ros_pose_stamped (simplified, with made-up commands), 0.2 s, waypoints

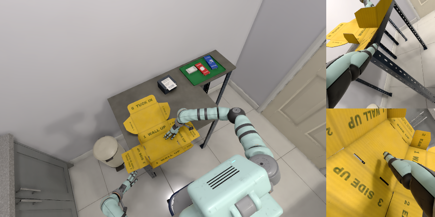R 507 -96 810, -1 -21 -98, 10 97 -21, 25, tips 47 87 62, 23 121 82, 4 129 86. L 372 326 758, 12 -16 -98, -60 77 -21, 25, tips 47 -87 62, 22 -121 81, 4 -129 86. Base. Camera 132 133 1852, 49 -20 -85, -48 -88 -7
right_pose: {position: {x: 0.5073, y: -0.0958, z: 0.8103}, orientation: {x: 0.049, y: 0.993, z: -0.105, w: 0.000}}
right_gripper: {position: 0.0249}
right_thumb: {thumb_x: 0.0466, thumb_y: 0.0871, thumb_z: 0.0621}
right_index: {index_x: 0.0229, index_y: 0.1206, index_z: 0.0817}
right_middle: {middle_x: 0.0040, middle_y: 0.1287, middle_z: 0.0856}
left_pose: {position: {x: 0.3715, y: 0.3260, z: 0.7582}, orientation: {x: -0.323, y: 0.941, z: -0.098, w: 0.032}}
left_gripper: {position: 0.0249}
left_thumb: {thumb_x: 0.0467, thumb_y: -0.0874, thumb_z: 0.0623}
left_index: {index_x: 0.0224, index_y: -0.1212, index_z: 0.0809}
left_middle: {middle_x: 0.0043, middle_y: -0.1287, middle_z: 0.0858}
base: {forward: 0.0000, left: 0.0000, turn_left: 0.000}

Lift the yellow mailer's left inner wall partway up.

right_pose: {position: {x: 0.5037, y: -0.0984, z: 0.8024}, orientation: {x: 0.039, y: 0.990, z: -0.132, w: -0.007}}
right_gripper: {position: 0.0103}
right_index: {index_x: 0.0223, index_y: 0.1211, index_z: 0.0811}
right_middle: {middle_x: 0.0098, middle_y: 0.1119, middle_z: 0.0996}
left_pose: {position: {x: 0.3803, y: 0.3269, z: 0.7825}, orientation: {x: -0.298, y: 0.949, z: -0.095, w: 0.031}}
left_gripper: {position: 0.0254}
left_thumb: {thumb_x: 0.0468, thumb_y: -0.0877, thumb_z: 0.0624}
left_index: {index_x: 0.0225, index_y: -0.1224, index_z: 0.0800}
left_middle: {middle_x: 0.0040, middle_y: -0.1295, middle_z: 0.0851}
base: {forward: 0.0000, left: -0.0001, turn_left: 0.000}
